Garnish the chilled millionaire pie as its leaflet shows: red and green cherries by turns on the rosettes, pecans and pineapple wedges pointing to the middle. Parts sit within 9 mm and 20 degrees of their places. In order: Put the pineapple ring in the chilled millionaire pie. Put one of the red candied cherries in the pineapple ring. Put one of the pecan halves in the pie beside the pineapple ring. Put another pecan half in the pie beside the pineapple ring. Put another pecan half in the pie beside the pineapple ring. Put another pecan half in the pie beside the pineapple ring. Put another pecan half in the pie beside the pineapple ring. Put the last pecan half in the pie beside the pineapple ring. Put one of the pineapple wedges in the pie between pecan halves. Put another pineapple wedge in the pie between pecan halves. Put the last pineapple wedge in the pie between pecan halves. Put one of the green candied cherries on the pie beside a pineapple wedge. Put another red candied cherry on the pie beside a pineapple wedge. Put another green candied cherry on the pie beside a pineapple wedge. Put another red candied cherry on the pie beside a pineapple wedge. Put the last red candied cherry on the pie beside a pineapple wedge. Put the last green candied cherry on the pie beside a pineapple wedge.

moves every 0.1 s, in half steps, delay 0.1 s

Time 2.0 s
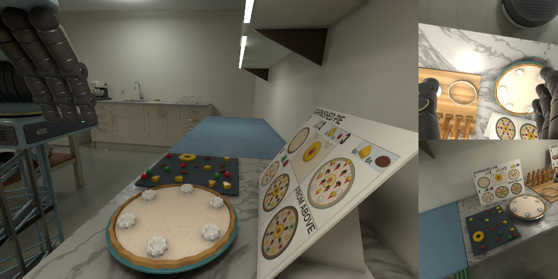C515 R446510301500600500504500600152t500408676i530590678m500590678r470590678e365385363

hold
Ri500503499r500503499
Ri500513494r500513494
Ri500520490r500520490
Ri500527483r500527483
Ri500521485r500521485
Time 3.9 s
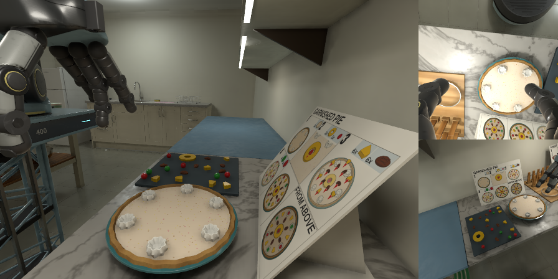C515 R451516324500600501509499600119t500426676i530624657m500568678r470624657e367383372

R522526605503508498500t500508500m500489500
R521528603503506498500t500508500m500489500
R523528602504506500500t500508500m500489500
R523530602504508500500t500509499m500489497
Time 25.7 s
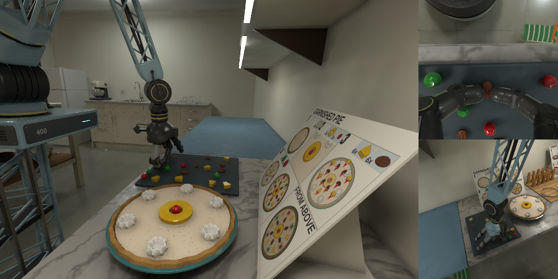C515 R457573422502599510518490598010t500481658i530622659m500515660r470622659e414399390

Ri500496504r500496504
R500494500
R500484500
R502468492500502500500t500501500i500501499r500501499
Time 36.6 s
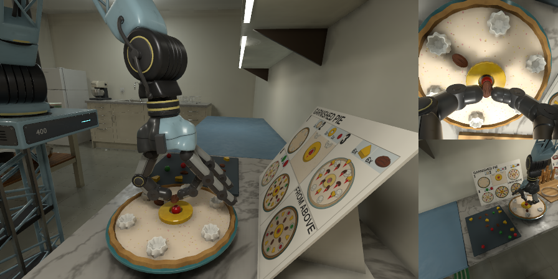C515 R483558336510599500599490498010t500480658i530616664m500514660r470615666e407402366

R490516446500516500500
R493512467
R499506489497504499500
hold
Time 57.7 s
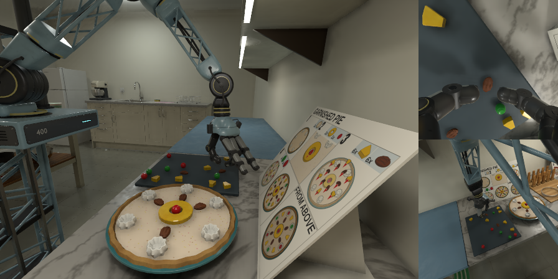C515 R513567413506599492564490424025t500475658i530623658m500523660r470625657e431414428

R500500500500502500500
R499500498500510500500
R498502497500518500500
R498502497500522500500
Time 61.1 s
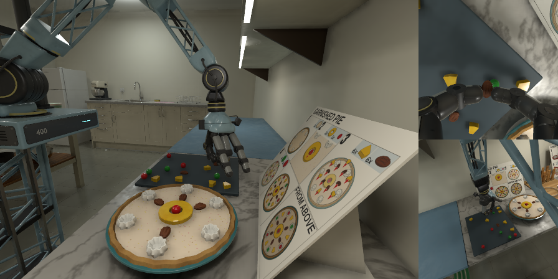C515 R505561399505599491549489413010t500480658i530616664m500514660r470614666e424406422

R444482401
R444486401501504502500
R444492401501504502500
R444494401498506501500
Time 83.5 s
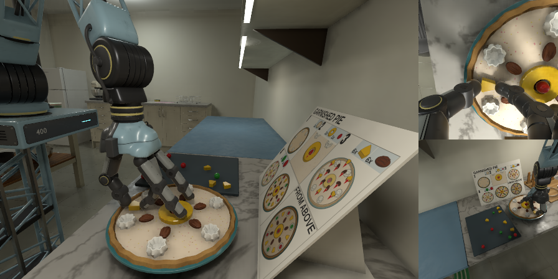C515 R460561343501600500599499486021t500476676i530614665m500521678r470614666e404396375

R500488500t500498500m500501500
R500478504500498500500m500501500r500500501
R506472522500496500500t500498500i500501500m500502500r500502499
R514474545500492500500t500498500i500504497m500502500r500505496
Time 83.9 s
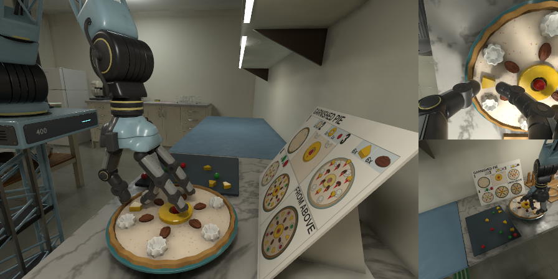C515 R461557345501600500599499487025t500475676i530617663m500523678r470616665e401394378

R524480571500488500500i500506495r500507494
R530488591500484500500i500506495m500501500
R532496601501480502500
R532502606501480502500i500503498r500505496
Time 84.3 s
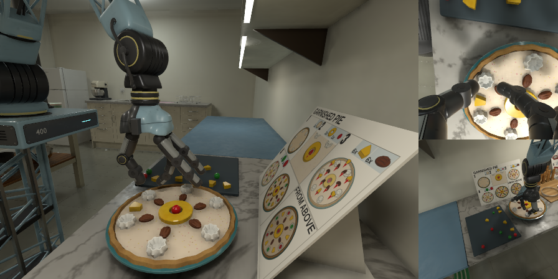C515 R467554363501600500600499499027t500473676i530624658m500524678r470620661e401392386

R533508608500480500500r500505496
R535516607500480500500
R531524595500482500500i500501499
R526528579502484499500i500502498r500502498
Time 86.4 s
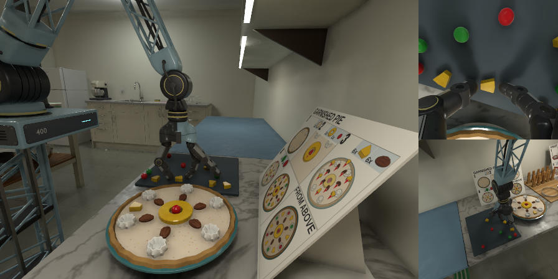C515 R477569393501600500598499518032t500471676i530622659m500527678r470623659e417400397

Rt500502500i500502498m500498500r500502498
Rt500506500m500495500
Rm500495500
Rt500506500m500495500
Rt500506500m500495500
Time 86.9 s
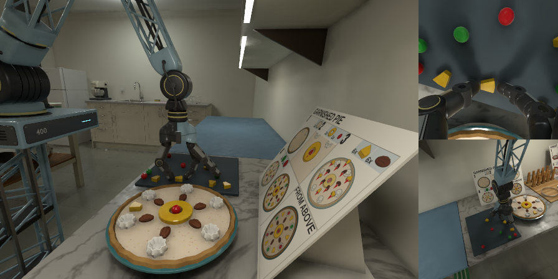C515 R477569393501600500598499518023t500476676i530621660m500523678r470622659e417400397

Rt500501500m500499500
Rt500502499i500502498m500496499r500501499
Ri500500499m500496498r500499501
R500498500t500504499i500499501m500494498r500498501
R500490500r500499501
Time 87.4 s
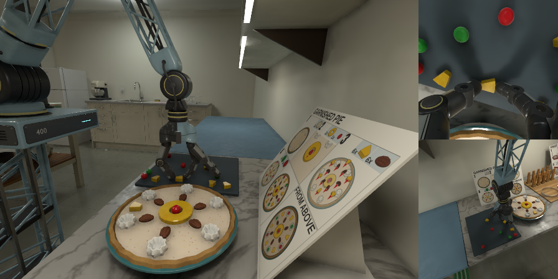C515 R477568393501600500598499518020t500477676i530618663m500521678r470620661e417400397

R500480500500498500500
R503466494500494500500i500500499m500495499r500496503
R509458483500488500500r500498501
R518458467500478500500
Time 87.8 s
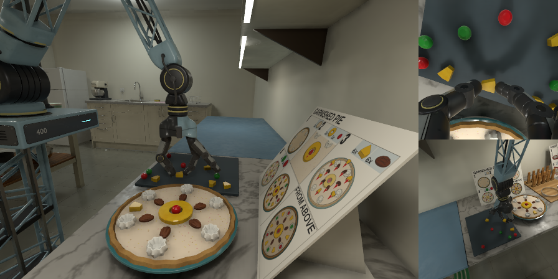C515 R477562392501600500597499523020t500478676i530618662m500521678r470617663e412397396

R527464455500470500500i500497503r500498502
R534472446500466500500
R533480445500466500500
R534486442500466500500i500501499r500502498
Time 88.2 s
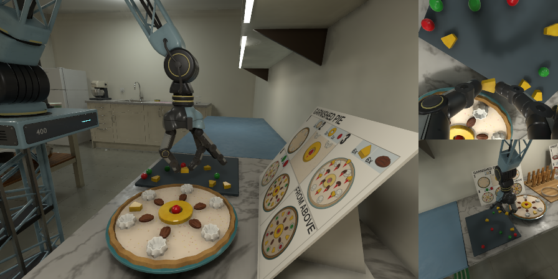C515 R484556381501600500589499545020t500478676i530616665m500521678r470616665e410397388

R536492441500466500500
R535496439500466500500
R536500441500466500500i500500499
R534504442500468500500i500498501
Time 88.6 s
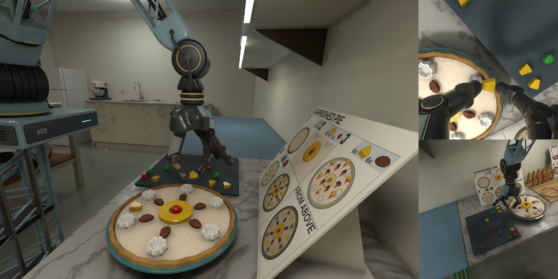C515 R491555369501600501575499566020t500478676i530617663m500521678r470615666e413401378

R533508445500470500500i500497502
R526512456500476500500
R517512470499484498500
R509508483
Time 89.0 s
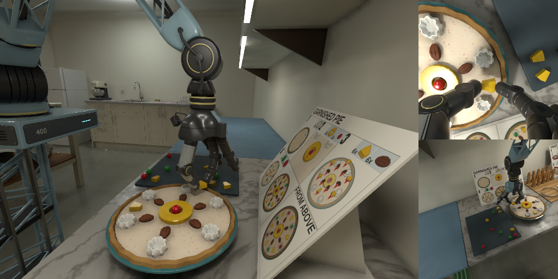C515 R497557359500600501562499579020t500478676i530615665m500521678r470614666e416406370

hold
hold
hold
R499504503
R498508505
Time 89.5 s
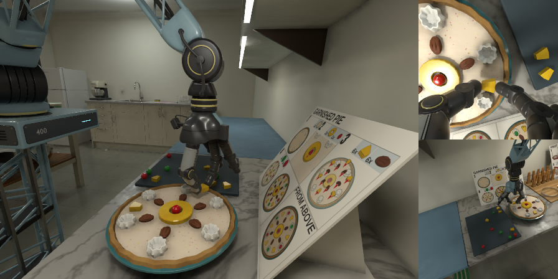C515 R497557358501600500562499579020t500478676i530614665m500521678r470614666e416406370

R498514505
R498516501
R499516498
R500512500
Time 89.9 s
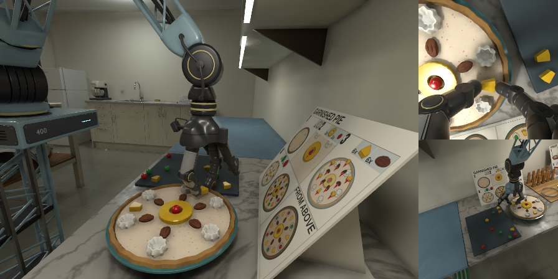C515 R497560359501600500562499579020t500478676i530614665m500521678r470614666e418407370

hold
hold
hold
R500498500t500502499m500498499r500502498
Rt500501500m500499500r500501500
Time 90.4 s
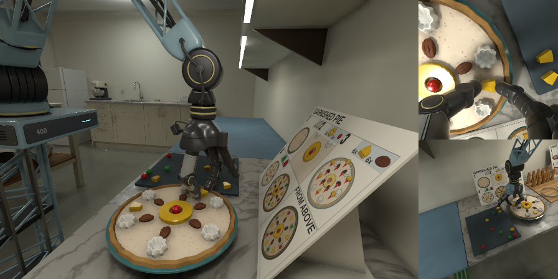C515 R497561359501600500562499579020t500478676i530614665m500521678r470614666e418407370

R500498500t500499500m500501500
R500496500r500502499
R500488500t500498500m500501500r500500501
R499480503t500498500m500501500r500499501
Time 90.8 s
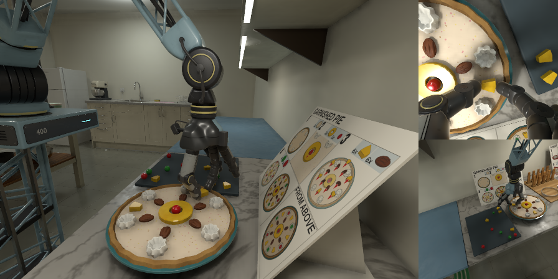C515 R497560359501600500562499579023t500476677i530614665m500523679r470615665e417407370

R501474518500502500500t500496500m500504500r500499500
R501474538500504500500i500503498m500503500r500504497
R501478564500510500500i500507495m500501499r500507494
R503484583501514502500t500499499i500508494r500509492
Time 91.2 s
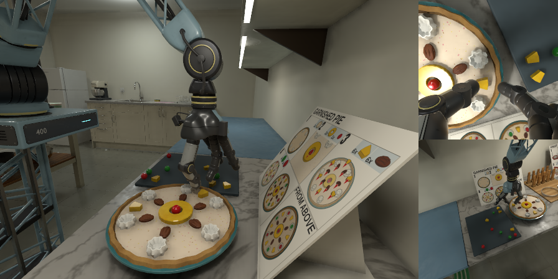C515 R497555367501600500564499576029t500473677i530618663m500525679r470615665e415403375

R504492597501516502500i500506495r500508493
R505498603500516500500i500503497r500509492
R502502606500516500500
R502506606500518500500i500503497r500505496
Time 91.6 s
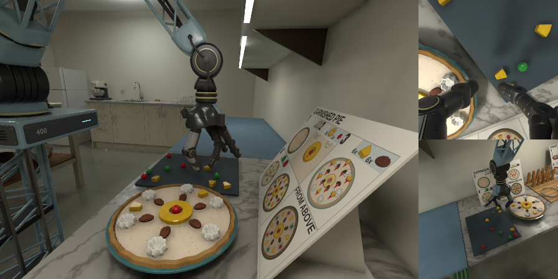C515 R498554388501600500573499568029t500473676i530621660m500525678r470621660e417401387

R505514603500518500500r500505496
R504518601500516500500
R503524590500514500500i500505496r500502498
R503526574500512500500
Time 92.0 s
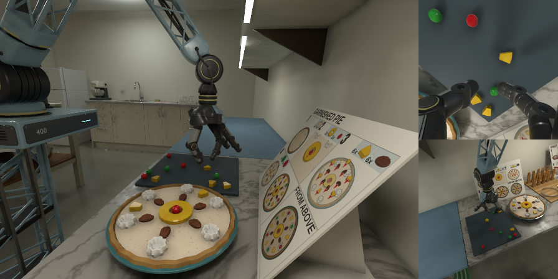C515 R499558409501600500581500558029t500473676i530622659m500525678r470624658e421403399

R503526554500510500500i500503497
R502524536502506499500
R500516516
hold
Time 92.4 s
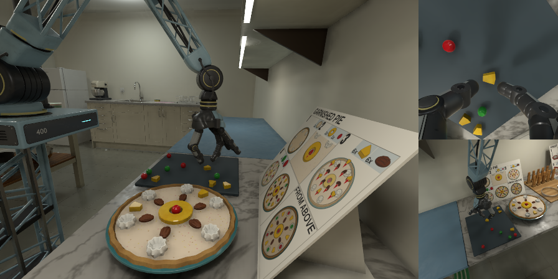C515 R499563417501600500584499554029t500473676i530625657m500525678r470623659e424405404

R499498498500500500500
R500498500
hold
Rt500498500m500502500
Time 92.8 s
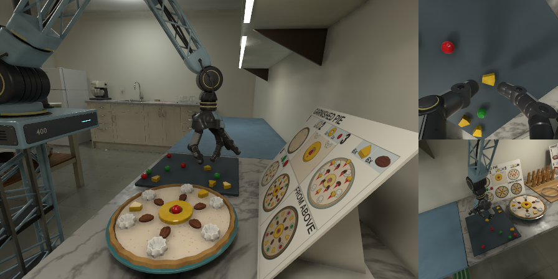C515 R499563417501600500584499554029t500473676i530625656m500525678r470623659e424405404

R500506500500502500500
R501512502500504500500
R501520502
R501522502
R500522500
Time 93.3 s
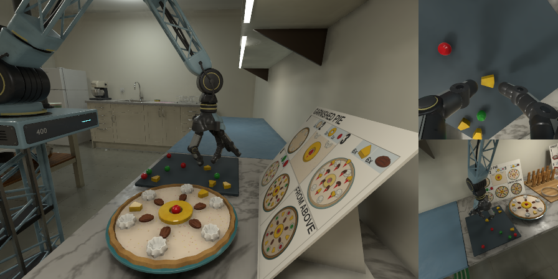C515 R499566418501600500585499553032t500471676i530625656m500527678r470623659e427407405

R500516500
R500508500
hold
hold
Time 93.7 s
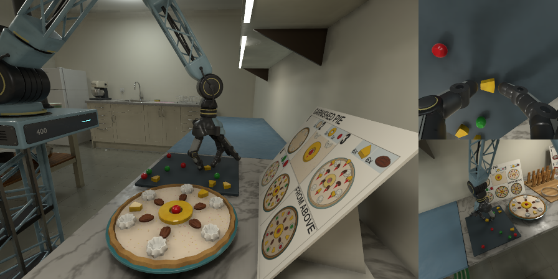C515 R499569418501600500585499553032t500471676i530625656m500527678r470623659e428409405

R500500500t500501500m500499500r500502498
Rt500505500m500495500
hold
Rt500505500m500495500
Rt500505500m500495500
Rt500505500m500495500
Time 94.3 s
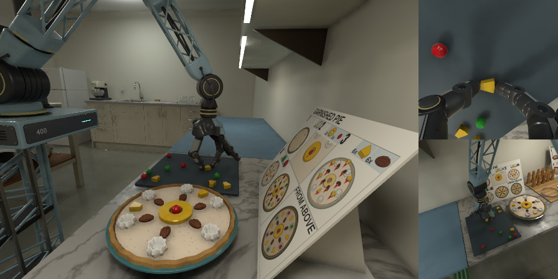C515 R499569418501600500585499553020t500477676i530625656m500521678r470622659e428409405

Rt500501500i500499501m500499500
Rt500501499i500496504m500497498r500500499
R500498500i500493506r500499501
R500490500t500503499i500494505m500495499r500499501
R499478498500498500500i500497502
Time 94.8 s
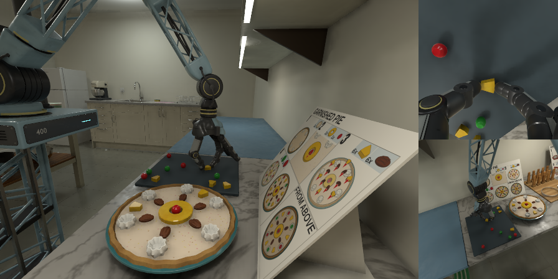C515 R499568418501600500585499553020t500476676i530619662m500520678r470619662e428408405

R494466490500490500500i500497502r500499500
R490458478500482500500i500497502m500496499
R484462463500472500500
R480468456500466500500i500498502r500497503
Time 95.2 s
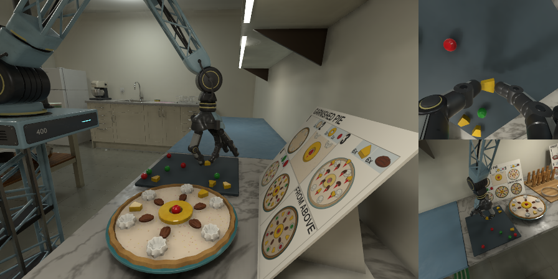C515 R498561415501600500580499561020t500477676i530616664m500520678r470618662e422403401

R477478451501464502500
R479480450501464502500
R476486449501462502500r500502499
R476488449500462500500
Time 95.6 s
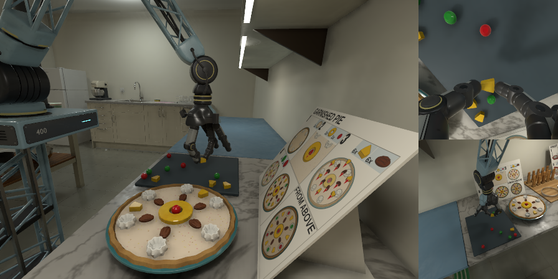C515 R493556404501600501560499580020t500477676i530615665m500520678r470616665e416400391

R478490448500464500500
R477492447500464500500
R477496447500464500500
R475496447501464502500
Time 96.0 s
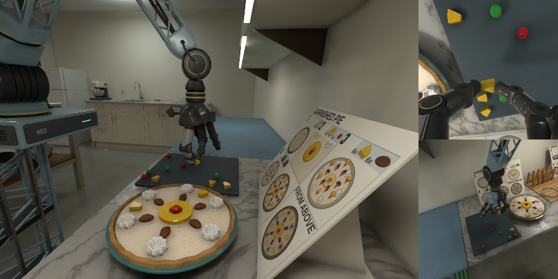C515 R488554393501600501536499593020t500477676i530615665m500520678r470617664e411398383

R475498447499464503500
R477498447498464501500
R478500448500464500500
R478500448500464500500
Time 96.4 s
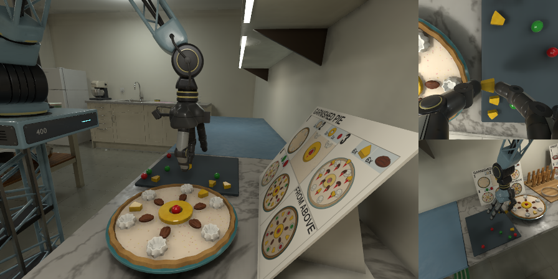C515 R483554382500600501509499600020t500477676i530615665m500520678r470617664e406397375

R475504447500464500500
R475504447500464500500
R477506447500464500500
R478510448500464500500
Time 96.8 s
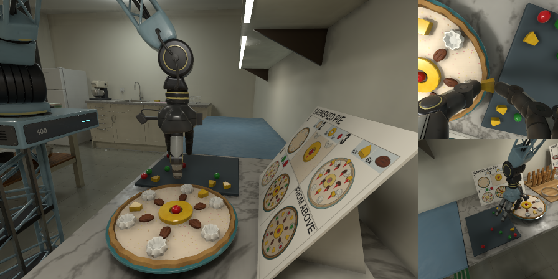C515 R478554371500600501482499598020t500477676i530615665m500520678r470617664e402398366

R480514456500470500500
R483514466500478500500
R491510480
hold
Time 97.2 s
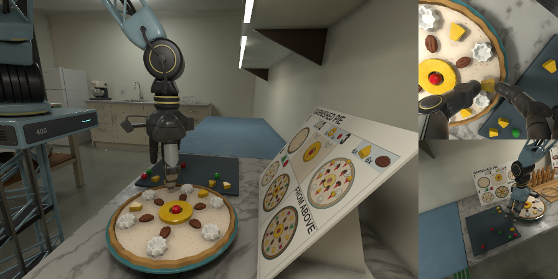C515 R474557362500600501463499593020t500477676i530615665m500520678r470617664e400399360

R500500500498500501500
hold
hold
R499508503
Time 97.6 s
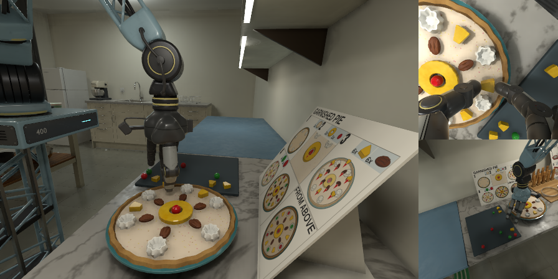C515 R474558362500600500463500593020t500477676i530615665m500520678r470617664e400399361

R499518503
R499520503
R500516500
hold
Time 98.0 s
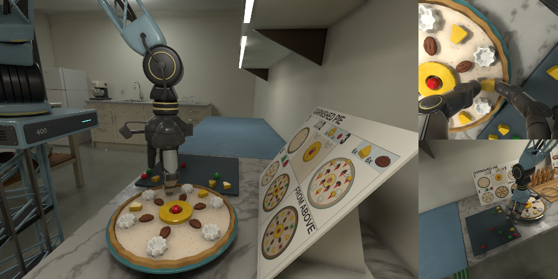C515 R474561362499600500463500593020t500477676i530615665m500520678r470617663e403401360

hold
hold
hold
Rt500501500m500498499r500501499
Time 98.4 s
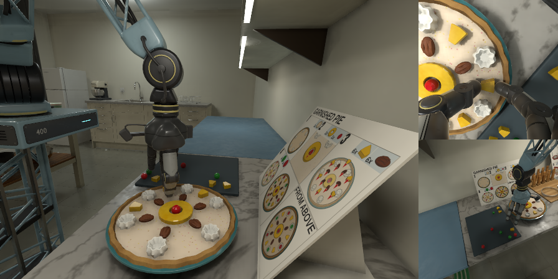C515 R474561362500600500463500593020t500477676i530615665m500520678r470617664e403401360

R500498500t500499500m500499500r500501500
Rm500501500
R500496500t500499500m500501500r500501500
R499490503t500499500m500502500
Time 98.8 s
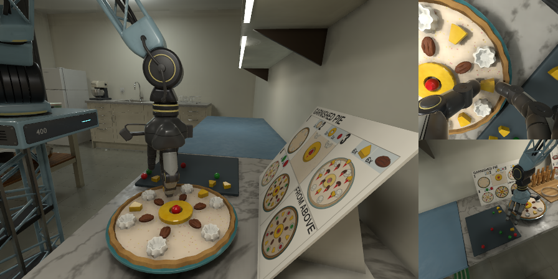C515 R474561362500600500463500593022t500475676i530615665m500521679r470618663e402401360

R502480503t500499500
R514474508t500497500i500502498m500504500r500502499
R532474516502498499500t500498500i500506495m500503500r500506495
R555480529i500508494r500507494
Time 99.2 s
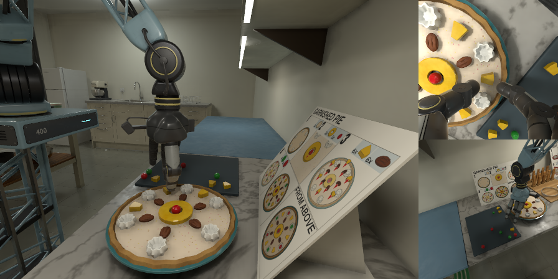C515 R479556365500600501462499592028t500473676i530618662m500525679r470620662e401400361

R573486539i500507494r500506495
R585496549
R588504551498498501500i500502498r500502498
R590510550i500502499
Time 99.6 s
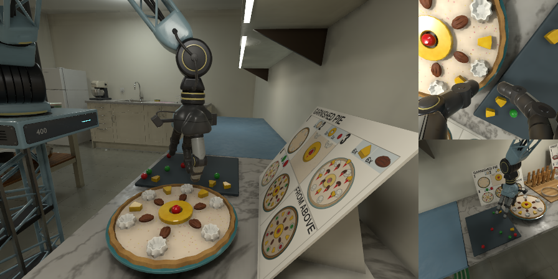C515 R494555374499600501461499592028t500473676i530623658m500525679r470624658e412405364

R587516549
R577522544r500503497
R564528537501498497500
R544528526i500502498
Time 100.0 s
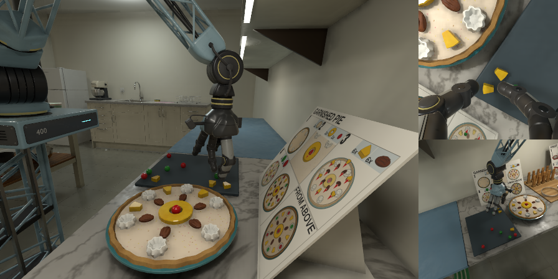C515 R512560384499600501460499592029t500473676i530623659m500525679r470622660e425415367

R528526517
R513514507
hold
hold
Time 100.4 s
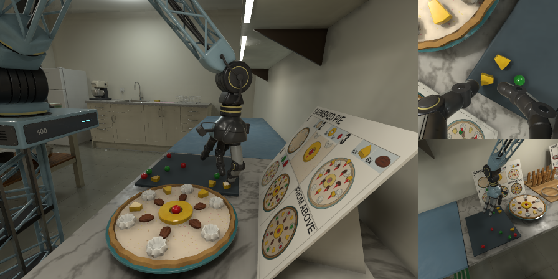C515 R515563385499600501460499592029t500473676i530623659m500525679r470622659e428418368

hold
R500516500500498500500t500499500
R499530498500496500500t500498500m500502500
R499532498
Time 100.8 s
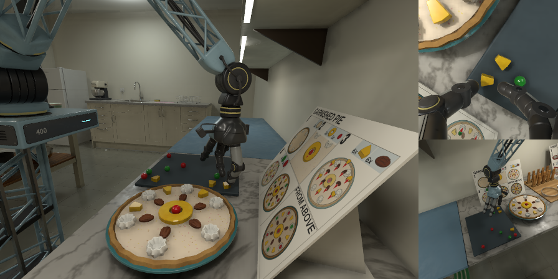C515 R514566385499600501459499591030t500472676i530623659m500525679r470622659e430420368

R500520500
R500510500
hold
hold
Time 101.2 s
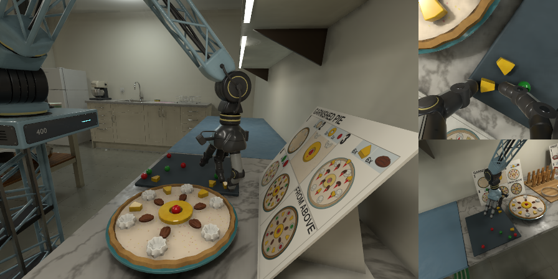C515 R514569385500600501459499591032t500471676i530623659m500527679r470622659e431421368

hold
Rt500503500i500502498m500497500r500503497
Rt500506500m500494500
Rm500494500
Rt500506500m500494500r500503497
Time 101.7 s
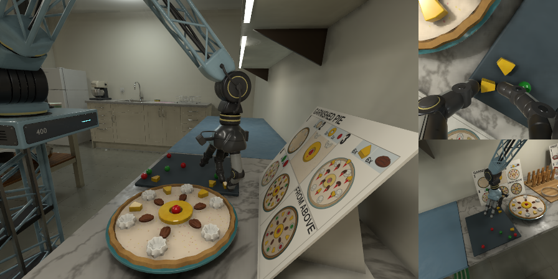C515 R514569385500600501459499591023t500475676i530622659m500522679r470621660e431421368

Rt500506500m500494500
Rt500502499i500502498m500496498r500503497
R500498500t500502499i500500499m500495498r500501499
R500490500i500499501r500500499
R497476499i500499501m500496499r500499500
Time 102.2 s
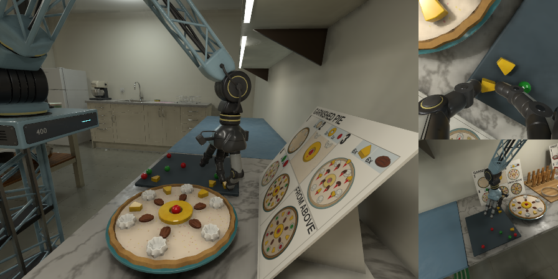C515 R514568385500600501459499591020t500477676i530620661m500521678r470620661e431421368

R489462488500508500500
R480456472500516500500
R465456451500526500500
R453464437500534500500
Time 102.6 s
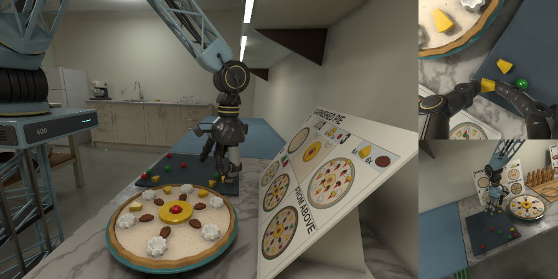C515 R512560381500600501466499594020t500477676i530620662m500521679r470614666e424414367

R448470428500538500500e449466478
R446478425501538502500e451470477
R442484422501538502500
R443488422501538502500
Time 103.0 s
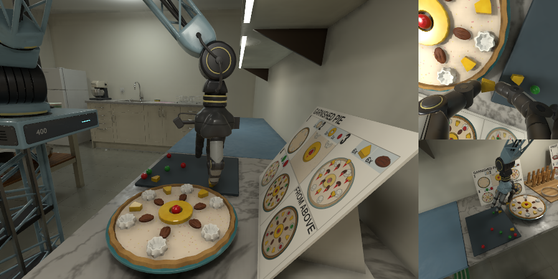C515 R500555365500600501493499600020t500477676i530620662m500521679r470614666e413407363

R443492424498538501500
R444496421498538501500
R444498424501538502500
R442500422501538502500
